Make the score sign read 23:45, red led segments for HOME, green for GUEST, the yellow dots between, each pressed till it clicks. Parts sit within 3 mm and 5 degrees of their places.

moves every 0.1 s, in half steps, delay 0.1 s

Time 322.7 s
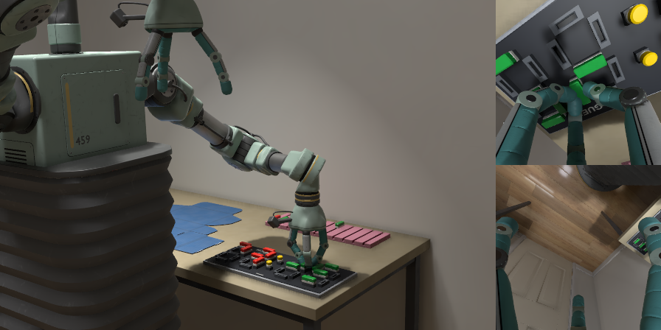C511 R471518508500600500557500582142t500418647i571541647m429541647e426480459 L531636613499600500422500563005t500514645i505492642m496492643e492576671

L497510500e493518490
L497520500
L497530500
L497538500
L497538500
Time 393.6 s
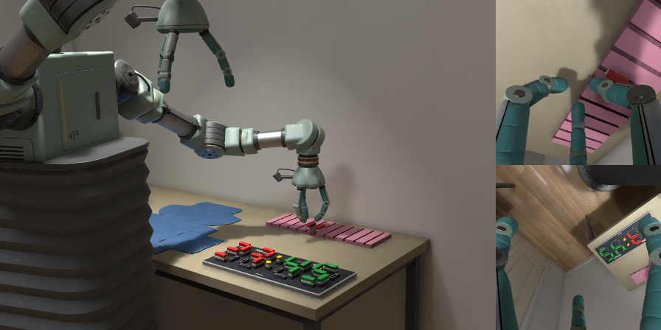C511 R471518541500600500533500594142t500418647i571541647m429541647e439480482 L539628687500600499463501593031t500524647i520488646m480488646e468571694

L517508568503416500500
L510514550503438500500
L504514530500460500500
L500508514
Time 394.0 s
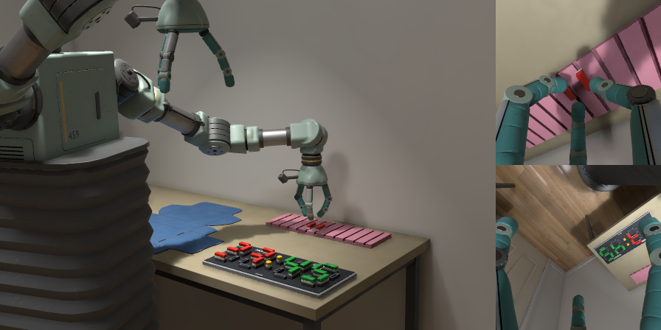C511 R471518541500600500533500594142t500418647i571541647m429541647e439480482 L542630698500600500426500568031t500524647i520488646m480488646e471568693

hold
hold
hold
L496514496
L496530496
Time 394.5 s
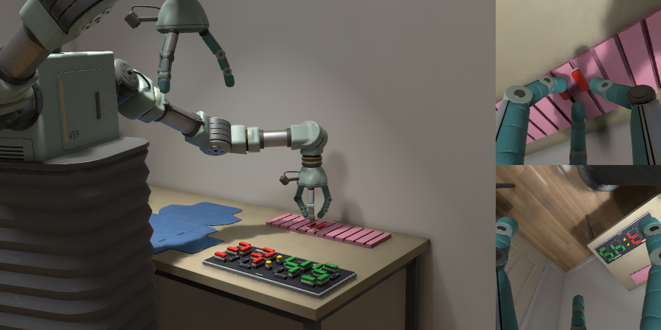C511 R471518541500600500533500594142t500418647i571541647m429541647e439480482 L542631699500600499423500564031t500524647i520488646m480488646e471568692

L496538496
L497530497
L497516497
hold
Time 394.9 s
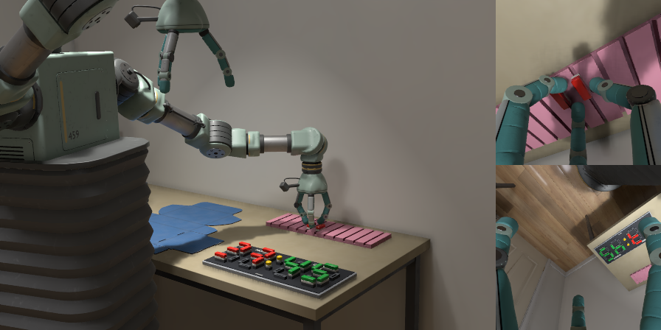C511 R471518541500600500533500594142t500418647i571541647m429541647e439480482 L542636699500600499423500564031t500524647i520488646m480488646e472570691

hold
hold
hold
Lt500495500i496502500m504503500
hold
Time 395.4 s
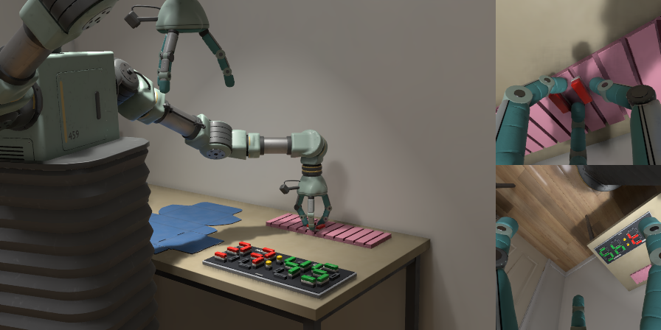C511 R471518541500600500533500594142t500418647i571541647m429541647e439480482 L542638699500600499423500564031t500524647i520488646m480488646e472570690

Lt500495500i496502500m504503500
Lt500495500i496503500m504502500
Lt500495500i496503500m504502500
Lt500497500i496503500m504502500
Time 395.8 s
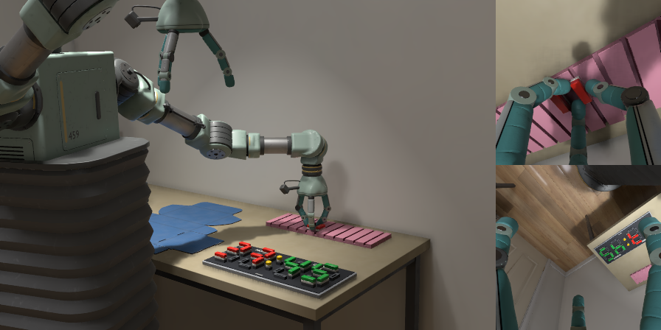C511 R471518541500600500533500594142t500418647i571541647m429541647e439480482 L542638699500600499423500564020t500518647i516490647m484491647e472570690

Lt500500499i495503500m500501500
Li495503499
Lt500500499i494504499m499500499
Lt500490496i490506494m511506494
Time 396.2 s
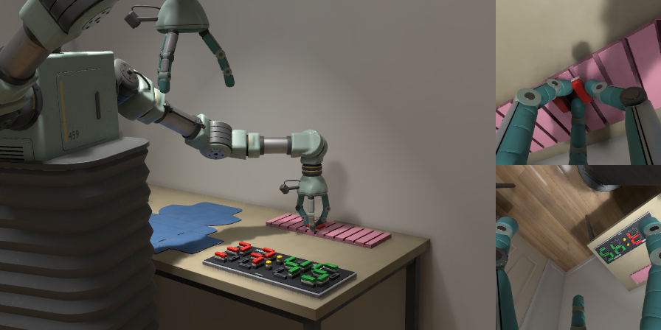C511 R471518541500600500533500594142t500418647i571541647m429541647e439480482 L542638699500600499423500564017t500518647i513492647m485491647e472570690

Lt500475486i474516479m529517479
Lt500463474i463523461m539523462
L496498499t500461469i466525459m534523462
L496504499t500463471i465524458m534523461
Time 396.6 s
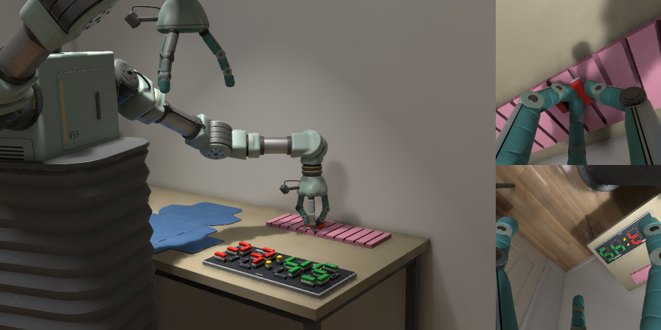C511 R471518541500600500533500594142t500418647i571541647m429541647e439480482 L542638699500600499423500564005t500515646i505494644m495493643e472570690

L496506499t500464472
Lt500464473
L497492497
L497480497
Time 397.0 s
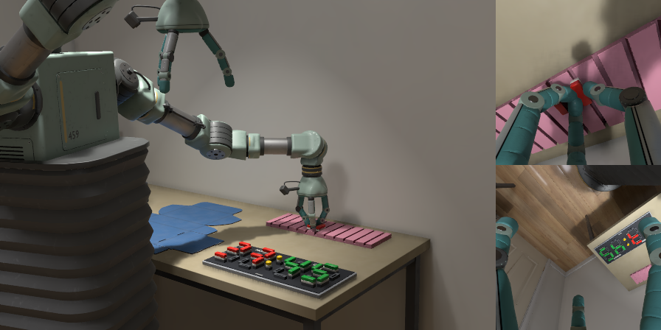C511 R471518541500600500533500594142t500418647i571541647m429541647e439480482 L542638699500600499423501564005t500514645i504493643m495493643e472571690

L497466497
L497452500
L496454499
L496466499
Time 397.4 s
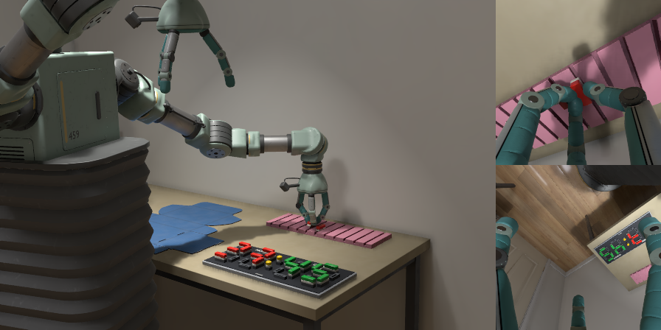C511 R471518541500600500533500594142t500418647i571541647m429541647e439480482 L542635699500600499423500564005t500514645i504493643m495493643e471570691

hold
hold
hold
hold
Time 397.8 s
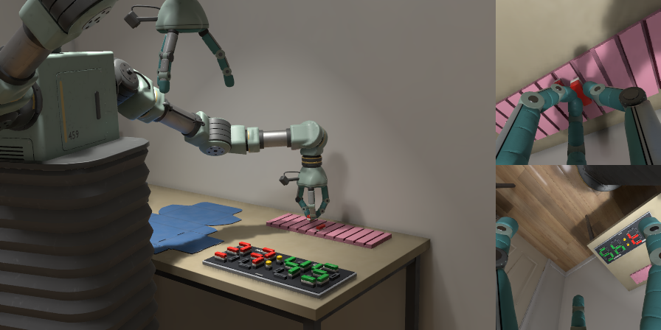C511 R471518541500600500533500594142t500418647i571541647m429541647e439480482 L542631699500600499423500564005t500514645i504493643m495493643e471568692

L487484484500508500500
L475474466501520499500
L452468432501540499500
L433472401500558500500e452520528
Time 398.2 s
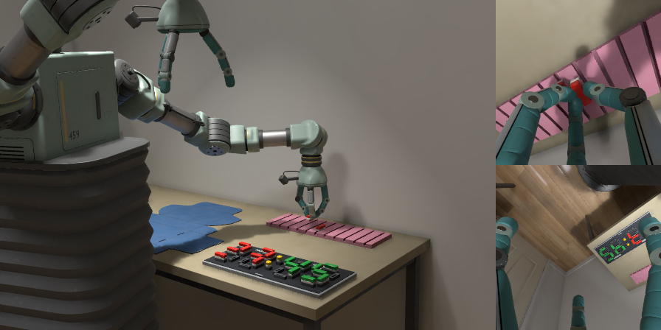C511 R471518541500600500533500594142t500418647i571541647m429541647e439480482 L541630697500600500426500567005t500514645i504493643m495493643e470569694

L417482374500570500500
L410490364500578500500
L408496358500580500500
L409498357499582501500e482524493
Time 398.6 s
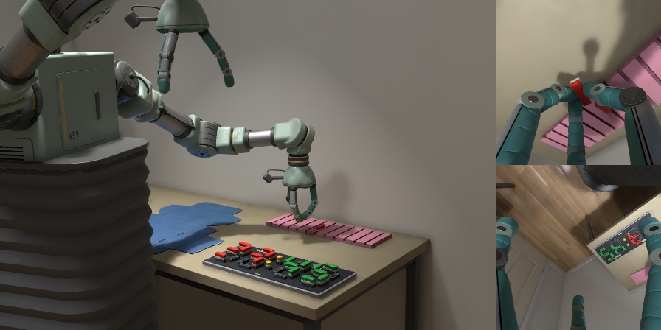C511 R471518541500600500533500594142t500418647i571541647m429541647e439481482 L530627679501600500453500588005t500514645i504493643m495493643e461571699

L408498355500582503500e493528482
L408498355499582501500e502532470
L406498357499582501500e510534465
L408496358499582501500e517536455
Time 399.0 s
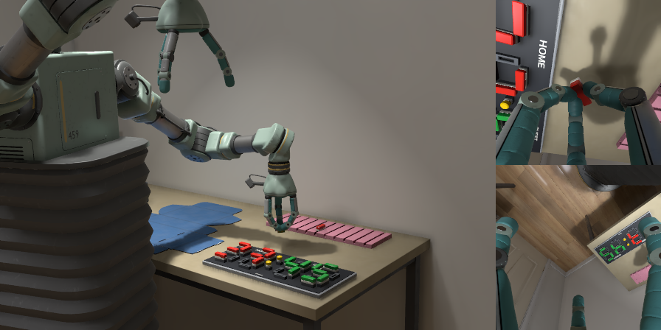C511 R471518541500600500533500594142t500418647i571541647m429541647e439480482 L515627656500600500498500600005t500514645i504493643m495493643e458575698

L409496359499582501500e526538444
L412498362500578500500e530538434
L423504379500568500500e527538434
L437510402500556500500e520536438
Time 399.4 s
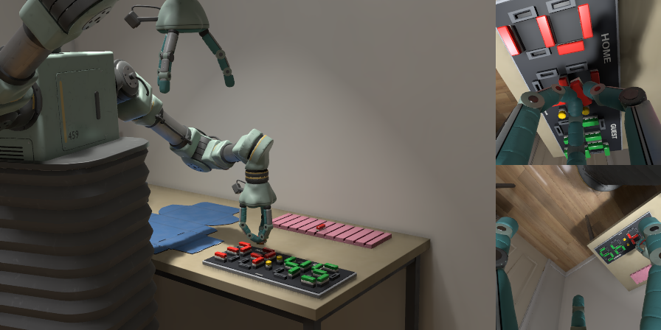C511 R471518541500600500533500594142t500418647i571541647m429541647e439480482 L500627633500600500542500591005t500514645i504493643m495493643e461581690

L459512439499536501500e509528455
L478512469e500520472
Le497512486
hold
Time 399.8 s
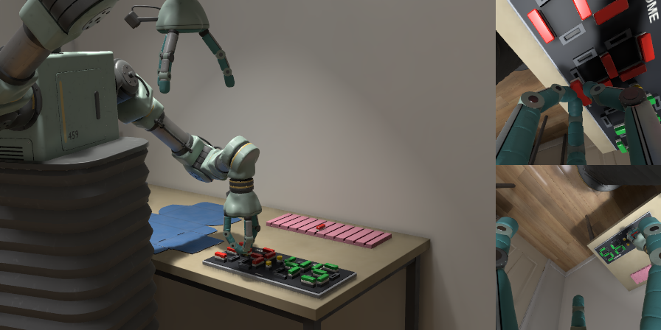C511 R471518541500600500533500594142t500418647i571541647m429541647e440480482 L492629620500600500564500577005t500514645i504493643m495493643e463586683

L497498500500500500500
hold
hold
L499506499
L497516497
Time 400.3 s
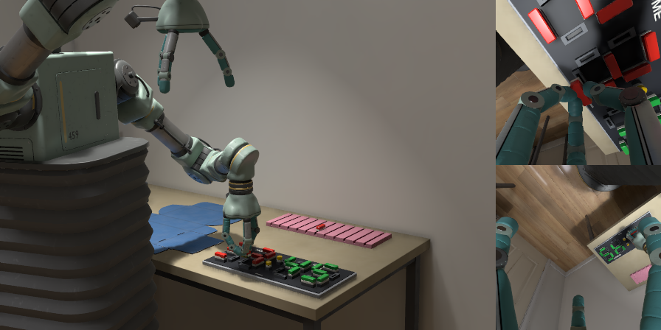C511 R471518541500600500533500594142t500418647i571541647m429541647e439480482 L492629620500600500564501576005t500514645i504493643m495493643e463586682

L497522497
L497522497
L497518500
L497514500
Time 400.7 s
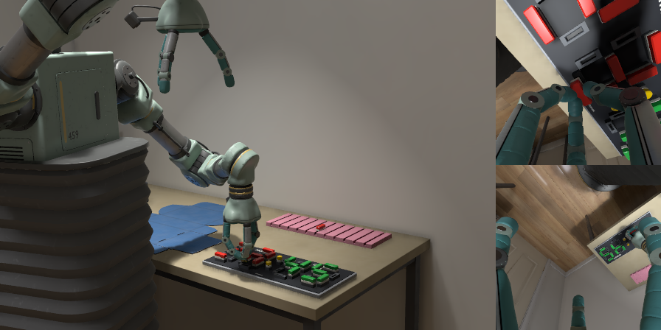C511 R471518541500600500533500594142t500418647i571541647m429541647e439480482 L492632620499600500564501576005t500514645i504493643m495493643e461589681

L497512500
L499510499
hold
L497504497
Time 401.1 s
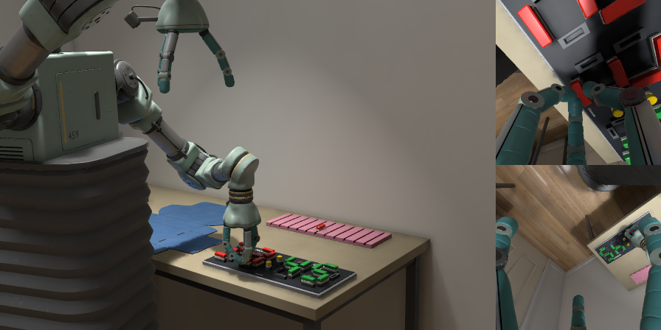C511 R471518541500600500533500594142t500418647i571541647m429541647e439480482 L492635620500600500564501577005t500514645i505493643m495493643e459590681

hold
hold
L499508499
L499520499
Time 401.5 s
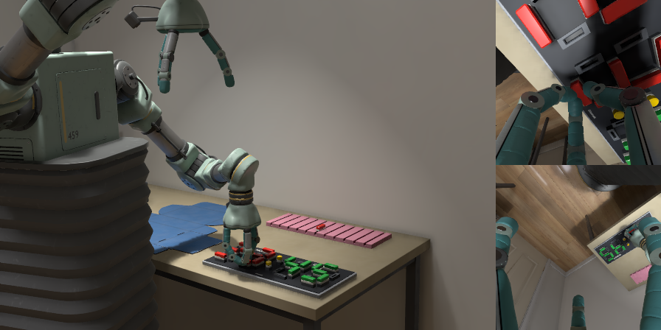C511 R471518541500600500533500594142t500418647i571541647m429541647e439480482 L492636620500600500564500577005t500514645i505493643m495493643e459591680

L497528500e476524484
L497536500
L496536499i466525459
L497532497m533524462
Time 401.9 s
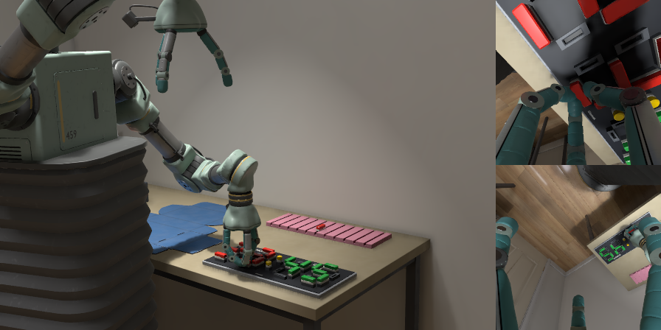C511 R470518541500600500533500594142t500418647i571541647m429541647e440480482 L492637620501600499564500577005t500513644i505492643m496492642e457592680

L496516499
L496502499m533524463
L496494499
L496490499
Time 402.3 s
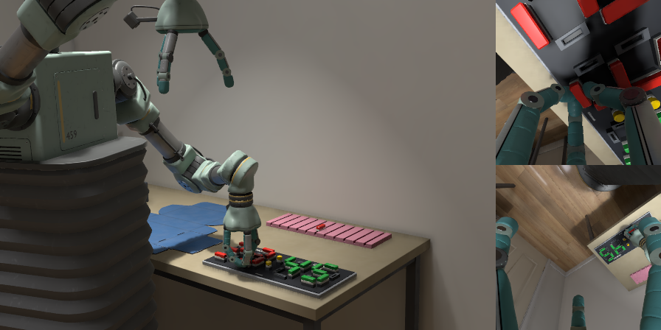C511 R471518541500600500533500594142t500418647i571541647m429541647e440481482 L492637620500600500564500577004t500513644i504493643m496493642e457592679

L496490499m533524462
Li466525459m533524461
hold
hold
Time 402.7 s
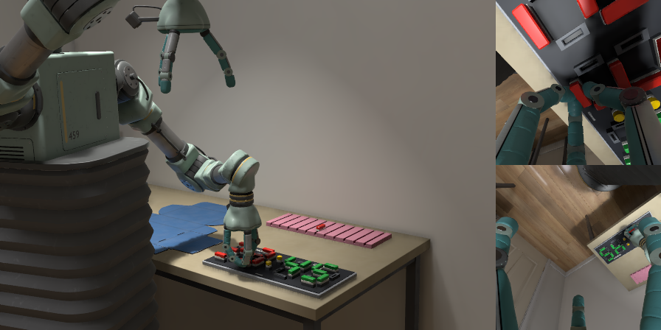C511 R472518541500600500533500594142t500418647i571541647m429541647e440480482 L492637620499600500564500577005t500513644i504492643m495492643e458591680

L497490497
hold
L497492497t500480489i479515483m520514484
Lt500501500i499500500m501500500
Lt500501500i501500500m499499500
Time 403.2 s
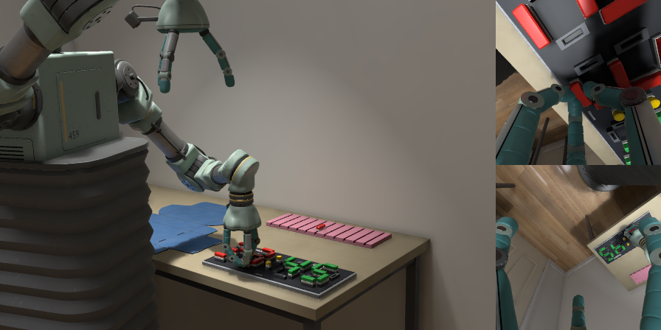C511 R471518541500600500533500594142t500418647i571541647m429541647e439480482 L492636620499600500564501576006t500514645i505492644m495492643e458591680

Lt500502499i502499499m498499500
L497486500t500502499i502499499m497499499
L497468500t500506500i508497500m493497501
L504454507500494500500t500507501i510497502m490498502e528472512
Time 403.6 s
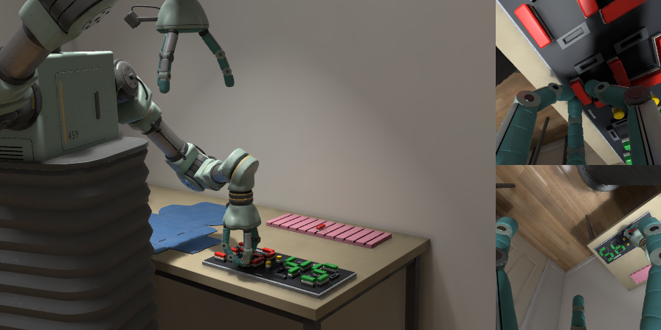C511 R471518541500600500533500594142t500418647i571541647m429541647e439480482 L492635620500600499564501576013t500518645i508490644m492490643e459591680

L514452520500486500500t500505501i510498502m490498503
L532462544500472500500t500501501i507499502m493499502
L553476574500456500500
L573486599500440500500m498500501e493468547
